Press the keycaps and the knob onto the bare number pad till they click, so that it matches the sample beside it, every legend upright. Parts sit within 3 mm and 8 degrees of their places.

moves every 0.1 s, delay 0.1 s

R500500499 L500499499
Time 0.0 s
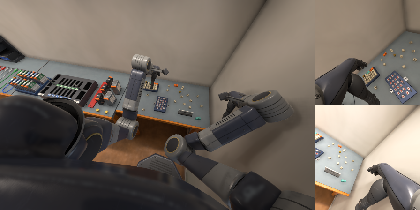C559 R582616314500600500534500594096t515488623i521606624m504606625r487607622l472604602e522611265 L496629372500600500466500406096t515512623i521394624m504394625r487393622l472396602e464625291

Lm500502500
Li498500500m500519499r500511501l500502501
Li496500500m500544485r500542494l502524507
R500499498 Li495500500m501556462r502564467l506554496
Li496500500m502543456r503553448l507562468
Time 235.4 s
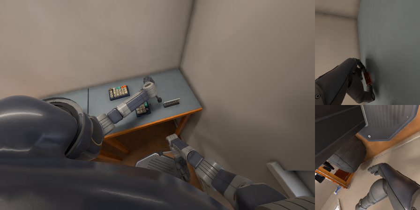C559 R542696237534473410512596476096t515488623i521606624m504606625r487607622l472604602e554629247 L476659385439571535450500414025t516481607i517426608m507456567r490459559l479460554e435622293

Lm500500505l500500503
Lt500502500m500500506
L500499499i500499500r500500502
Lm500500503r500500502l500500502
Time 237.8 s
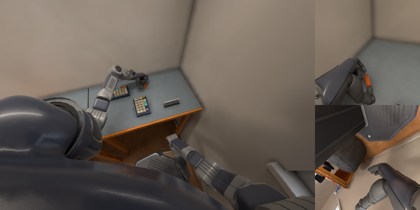C559 R543696237534473410512596476096t515488623i521606624m504606625r487607622l472604602e554629247 L478655384549583474453500412030t516484607i516422608m507457574r490460566l478461559e429616298

hold
hold
L501505499
L501510499
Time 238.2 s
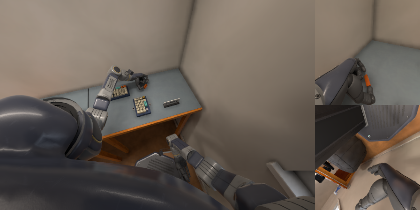C559 R543696237534473410512596476096t515488623i521606624m504606625r487607622l472604602e554629247 L478656384551582473453500412030t516484607i516422608m507457574r490460566l478461559e430616299

L501510499
L501508499
L501504499
L501501499
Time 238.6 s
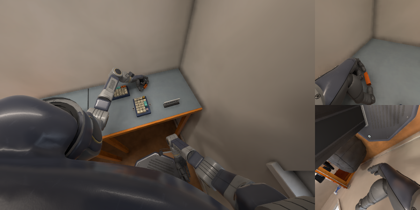C559 R543696237534473410512596476096t515488623i521606624m504606625r487607622l472604602e554629247 L478660384551582473453500412030t516484607i516422608m507457574r490460566l478461559e430616299

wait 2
Lt500497500i500503500
Lt501495500i501504500
Li501505500
Lt501495500i501505500
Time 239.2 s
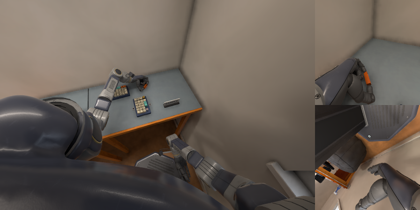C559 R543696237534473410512596476096t515488623i521606624m504606625r487607622l472604602e554629247 L478660384551582474453500412024t516480607i517426608m507457574r490460566l478461559e431616299

Li500505500
Li500505500
Lt500503499i500501499
Lt500500499i501502499m500500499r500500499
Lt500497498i501504498m500500497r500500497l501499497
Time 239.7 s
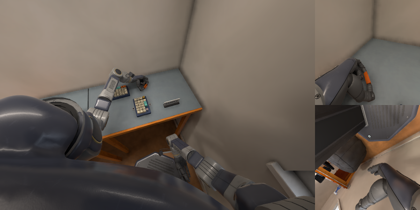C559 R543696237534473410512596476096t515488623i521606624m504606625r487607622l472604602e554629247 L478660384551582474453500412022t517480607i517430608m507457574r490460566l478461559e431616299

hold
Lt500495499i500505499m500500497r500500497
Lm500500497r500500497l501500498
Lm500500497l500500498
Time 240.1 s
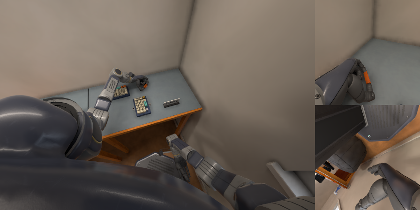C559 R543696237534473410512596476096t515488623i521606624m504606625r487607622l472604602e554629247 L478660384551582474453500412019t517478606i517430607m507456571r490460562l479460556e431616299

Lm500500497r500500497l500500498
Lm500500497r500500497l500500498
hold
Li501506498m500500497r500499498l500499498
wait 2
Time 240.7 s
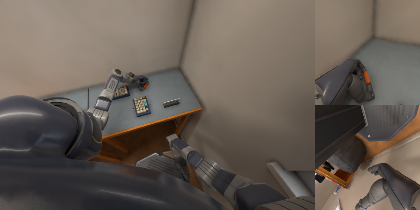C559 R543696237534473410512596476096t515488623i521606624m504606625r487607622l472604602e554629247 L478660384551582474453500412019t517477607i517430608m507456565r491459558l478459552e431616299

Lm500499498r499499499l500499499
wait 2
Lr500499499l500500499
L500497498
L500495498500500501500
L501494499503500507500
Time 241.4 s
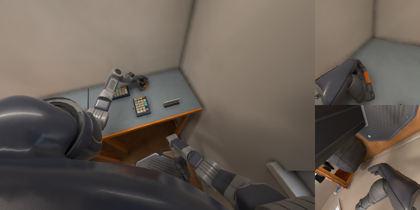C559 R543696237534473410512596476096t515488623i521606624m504606625r487607622l472604602e554629247 L478659384550582473453500412019t517477607i517430608m507455563r490458556l478458551e430616299

L501493499508500516500e494501494
L501493498515500528500
L501494497520500538500
L502495498522500541500
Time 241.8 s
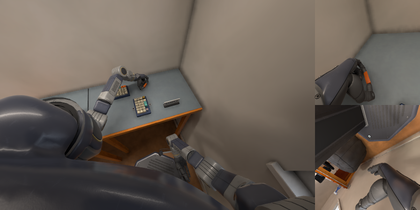C559 R543696237534473410512596476096t515488623i521606624m504606625r487607622l472604602e554629247 L477658384522597488453499412019t517477607i517430608m507455563r490458556l478458551e429617296

L502497499523500542500
L502499499523500542500
L502500498522500541500e513504502
L502501498518500533500
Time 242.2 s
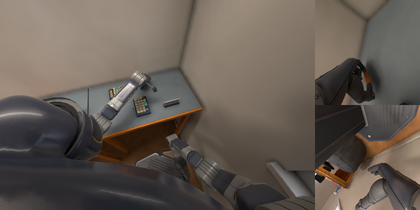C559 R542696237534473410512596476096t515488623i521606624m504606625r487607622l472604602e554629247 L475657385456587523453500411019t517477607i517430608m507455563r490458556l478458551e433621293

L501503499513500524500
L500505499507500514500
L499505499
L499503499
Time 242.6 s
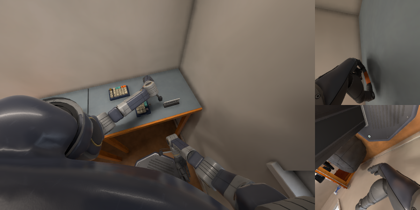C559 R542696237534473410512596476096t515488623i521606624m504606625r487607622l472604602e554629247 L475658386438571533453500412019t517477607i517430608m507455563r490458556l478458551e436621294

hold
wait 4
L499499500
hold
hold
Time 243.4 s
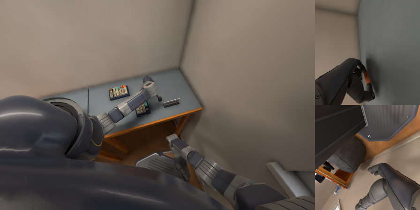C559 R542696237534473410512596476096t515488623i521606624m504606625r487607622l472604602e554629247 L475658386438571533453500412019t517477607i517430608m507455563r490458556l478458551e436621294

hold
Lt500498499i501503499
Lt500499500i500501500
Lt500501500i500499500
Lt499503500i499498500
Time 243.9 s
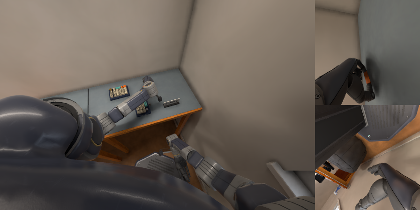C559 R542696237534473410512596476096t515488623i521606624m504606625r487607622l472604602e554629247 L475658386438571533453500412020t517478607i517429608m507455563r490458556l478458551e436621294

Lt499505500i499497500
Lt498506500i499493499m500500502r500501501l500501501
Lt499504500m500501506r500503503
Lt500502500m500502507r500502506l501502505
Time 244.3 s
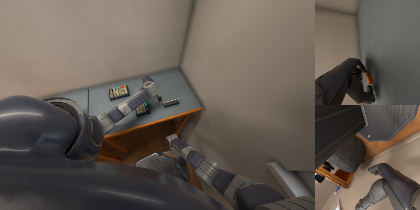C559 R542696237534473410512596476096t515488623i521606624m504606625r487607622l472604602e554629247 L475658386438571533453500412029t515483607i516423607m507456565r490459557l478459551e436621294

Li500499500m500501507l501501504
Lm500500505l501502504
L500498499m500499504r500500502l501502503
L500497499r500500502l501501503
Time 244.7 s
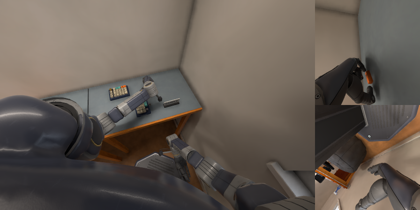C559 R542696237534473410512596476096t515488623i521606624m504606625r487607622l472604602e554629247 L475658386438571533453500412029t516484607i516422607m507457573r490460562l479462556e436621294

L500495499r500500502
L500491499r500500502
L500489499498500496500r500500502l500499501
L500490499493500486500
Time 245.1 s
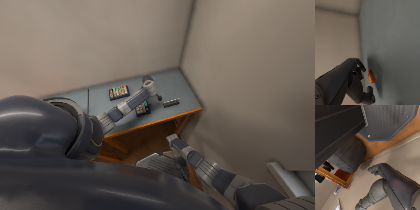C559 R542696237534473410512596476096t515488623i521606624m504606625r487607622l472604602e554629247 L475655386439573532453500411030t516484607i516422607m507456574r490460565l479462558e435621294

L499492499487500476500
L498491500482500467500l500500501e486494503
L498490500481500463500e484492505
L499490500483500467500
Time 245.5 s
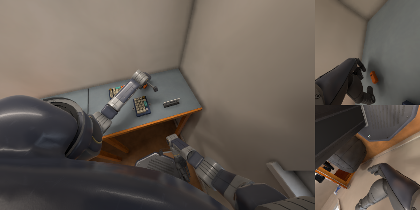C559 R542695237534473410512596476096t515488623i521606624m504606625r487607622l472604602e554629247 L476653385478597512453500411030t516484607i516422607m507456574r490460566l479461559e430619294

L500493500487500476500
L501496499493500487500
hold
hold
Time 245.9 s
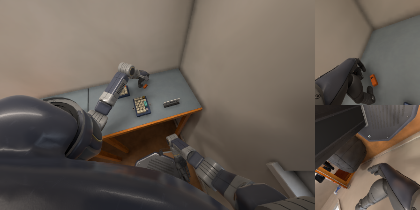C559 R543695237534473410512596476096t515488623i521606624m504606625r487607622l472604602e554629247 L476651385500600500453500411030t516484607i516422607m507456574r490460566l479461560e429618295

hold
hold
hold
L501500498
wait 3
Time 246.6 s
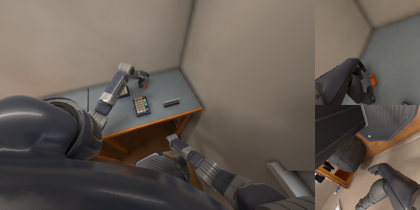C559 R543695237534473410512596476096t515488623i521606624m504606625r487607622l472604602e554629247 L476651385500600500453500411030t516484607i516422607m507456574r490460566l479461560e429618295

L500510500504502499500
L500520501506503497500
L500515500504502498500
hold
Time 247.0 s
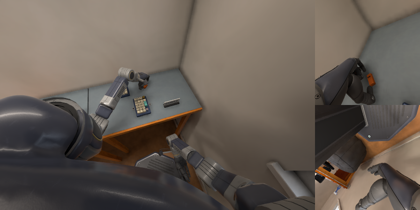C559 R543695237534473410512596476096t515488623i521606624m504606625r487607622l472604602e554629247 L476657385503600504451505413030t516484607i516422607m507456574r490460566l479461560e429620292

hold
hold
L501499499e494496502
Le484489506
Le478484509
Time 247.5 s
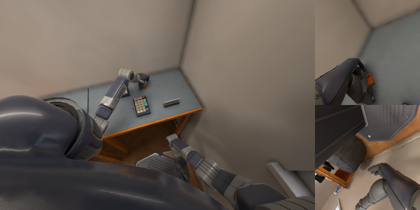C559 R543696237534473410512596476096t515488623i521606624m504606625r487607622l472604602e554629247 L477657385503600505451506413030t516484607i516422607m507456574r490460566l479461560e426618292

Le476482510
Le477479511
Le478477513
Le479475514
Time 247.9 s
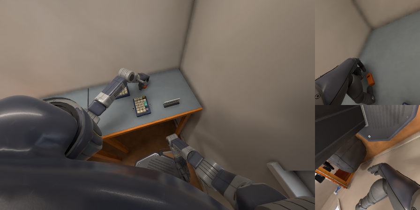C559 R543696237534473410512596476096t515488623i521606624m504606625r487607622l472604602e554629247 L477657386503600505451506413030t516484607i516422607m507456574r490460566l479461560e419612296

Le481473515
Le483471515
Le486471515
hold
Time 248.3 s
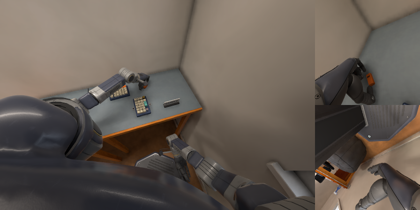C559 R543696237534473410512596476096t515488623i521606624m504606625r487607622l472604602e554629247 L477657386502600505451506413030t516484607i516422607m507456574r490460566l479461560e411601302

L501499499500501499500
hold
hold
L501500499t500499500i500501500
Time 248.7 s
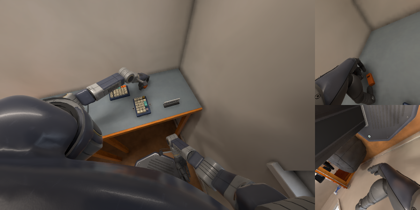C559 R543696237534473410512596476096t515488623i521606624m504606625r487607622l472604602e554629247 L477657386503600505450506413030t516484607i516422607m507456574r490460566l479461560e409596304

L501503499500499500500t501495499i501505500
L501506498e502501501
L501505498500499500500t501495500i501505500
Li500505500
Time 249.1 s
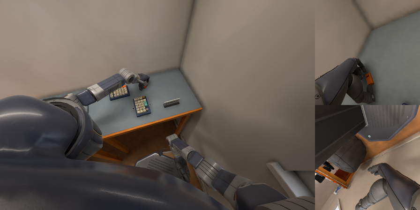C559 R543696237534473410512596476096t515488623i521606624m504606625r487607622l472604602e554629247 L477659385503600505451506413023t517480606i517426607m507456574r490460566l479461560e409597304

Lt500498500i500505500
L500499499i500505500
Li500502500
Lt500500499i500501499m500500499l500500499
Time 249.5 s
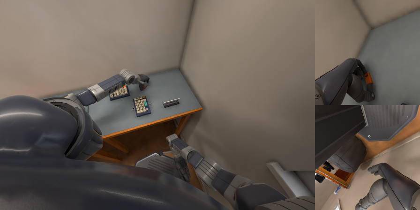C559 R543696237534473410512596476096t515488623i521606624m504606625r487607622l472604602e554629247 L477659385503600505452506413020t517478606i517431608m507456574r490460566l479461560e409597304

Lt500499499i500502499m500500497r500500497l500500497
Lt500498499i501504499l501500497
Lt500497500m500500497r500500497
Lm500500497r500500497l501499498
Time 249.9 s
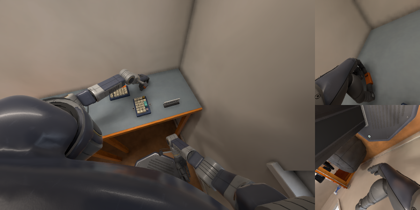C559 R543696237534473410512596476096t515488623i521606624m504606625r487607622l472604602e554629247 L477659385503600505452506413020t517478606i517431608m507456571r490460563l479461557e409597303

Lm500500497l500499498
Lm500500497r500499497
hold
Lm500500498l500499498
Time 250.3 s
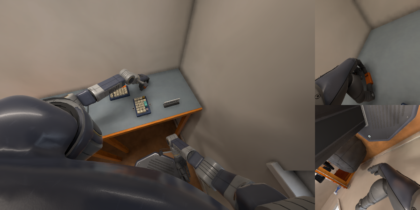C559 R543696237534473410512596476096t515488623i521606624m504606625r487607622l472604602e554629247 L477659385503600505452506413019t517478607i517431608m507456567r490459560l479460555e409597304

L501498499
L501495498501499501500
L502485489501495500500
L503477476500490500500
L505475459500482500500
